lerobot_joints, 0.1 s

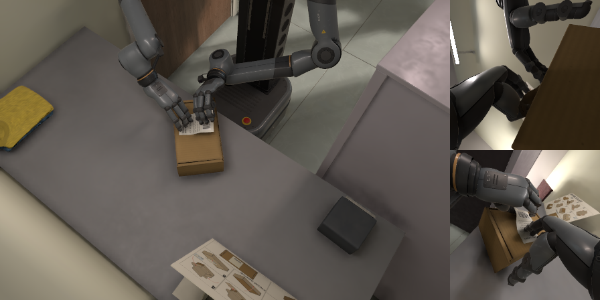R joints 61 32 -69 84 93 -42 -31, 572 85 86, -2 16 -99, 14 98 15, 96, tips 17 -13 122, 29 106 123, 6 108 124, -18 107 121. L joints 16 40 -63 98 -64 -85 80, 544 194 109, 64 62 -45, -66 16 -73, 27, tips 17 -23 123, 25 -66 125, 6 -66 125, -14 -64 121. Torso joints 651. Base. Camera 1022 601 1146, -37 -26 -89, -59 81 1
{"right_j1.pos": 61.3, "right_j2.pos": 32.1, "right_j3.pos": -69.0, "right_j4.pos": 83.7, "right_j5.pos": 93.1, "right_j6.pos": -42.4, "right_j7.pos": -31.4, "right_grip.pos": 100, "right_thumb_x.pos": 17.1, "right_thumb_y.pos": -13.5, "right_thumb_z.pos": 121.6, "right_index_x.pos": 29.1, "right_index_y.pos": 106.2, "right_index_z.pos": 123.4, "right_middle_x.pos": 5.6, "right_middle_y.pos": 107.7, "right_middle_z.pos": 124.3, "right_ring_x.pos": -18.0, "right_ring_y.pos": 107.0, "right_ring_z.pos": 121.2, "left_j1.pos": 15.9, "left_j2.pos": 39.8, "left_j3.pos": -63.2, "left_j4.pos": 97.7, "left_j5.pos": -63.7, "left_j6.pos": -84.5, "left_j7.pos": 79.6, "left_grip.pos": 28, "left_thumb_x.pos": 16.9, "left_thumb_y.pos": -22.7, "left_thumb_z.pos": 123.5, "left_index_x.pos": 25.2, "left_index_y.pos": -65.8, "left_index_z.pos": 124.7, "left_middle_x.pos": 5.6, "left_middle_y.pos": -66.2, "left_middle_z.pos": 124.6, "left_ring_x.pos": -14.1, "left_ring_y.pos": -64.2, "left_ring_z.pos": 120.9, "t1.pos": 651.4, "forward.pos": 0.0, "left.pos": 0.0, "turn_left.pos": 0.0}

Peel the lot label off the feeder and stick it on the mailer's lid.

{"right_j1.pos": 61.7, "right_j2.pos": 31.5, "right_j3.pos": -69.7, "right_j4.pos": 82.7, "right_j5.pos": 92.9, "right_j6.pos": -43.3, "right_j7.pos": -30.9, "right_grip.pos": 100, "right_thumb_x.pos": 16.6, "right_thumb_y.pos": -12.7, "right_thumb_z.pos": 121.8, "right_index_x.pos": 29.3, "right_index_y.pos": 105.4, "right_index_z.pos": 123.5, "right_middle_x.pos": 5.6, "right_middle_y.pos": 102.3, "right_middle_z.pos": 125.8, "right_ring_x.pos": -18.1, "right_ring_y.pos": 107.1, "right_ring_z.pos": 120.5, "left_j1.pos": 16.6, "left_j2.pos": 42.8, "left_j3.pos": -63.9, "left_j4.pos": 100.8, "left_j5.pos": -60.1, "left_j6.pos": -80.2, "left_j7.pos": 71.9, "left_grip.pos": 32, "left_thumb_x.pos": 17.5, "left_thumb_y.pos": -20.2, "left_thumb_z.pos": 123.0, "left_index_x.pos": 25.3, "left_index_y.pos": -66.5, "left_index_z.pos": 124.7, "left_middle_x.pos": 5.6, "left_middle_y.pos": -66.2, "left_middle_z.pos": 124.6, "left_ring_x.pos": -14.2, "left_ring_y.pos": -67.0, "left_ring_z.pos": 121.4, "t1.pos": 651.1, "forward.pos": 0.0, "left.pos": 0.0, "turn_left.pos": 0.0}
